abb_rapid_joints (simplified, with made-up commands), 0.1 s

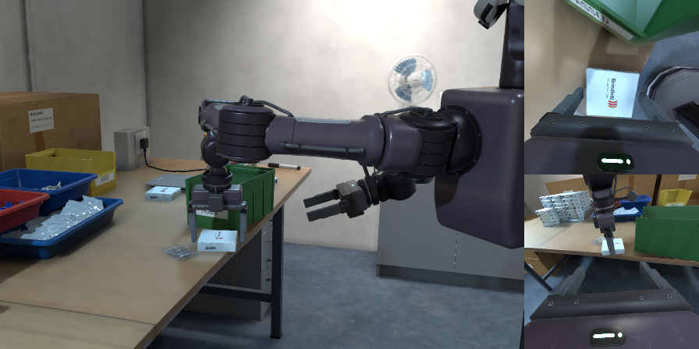R joints 91 11 -114 118 5 -45 -85, 385 233 92, 48 82 -32, 86 -50 -1, 102. L joints 102 69 -102 89 -85 5 -100, 494 416 23, 7 -5 -100, -50 -86 1, 102. Torso joints 529. Camera -578 909 428, 85 -48 -21, -49 -87 1
T_ROB_R: MoveAbsJ [90.9,11.4,-113.6,117.8,5.5,-45.2,-85.5], v10, fine, tool0;
T_ROB_R: g_MoveTo 101.7;
T_ROB_L: MoveAbsJ [101.9,69.1,-102.0,89.3,-84.5,5.4,-100.1], v10, fine, tool0;
T_ROB_L: g_MoveTo 102.1;
Set_torso [528.6];

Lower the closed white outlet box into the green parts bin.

T_ROB_R: MoveAbsJ [90.9,11.3,-113.8,117.7,5.7,-45.2,-85.6], v10, fine, tool0;
T_ROB_L: MoveAbsJ [102.7,69.1,-103.2,89.4,-84.0,5.7,-100.0], v50, fine, tool0;
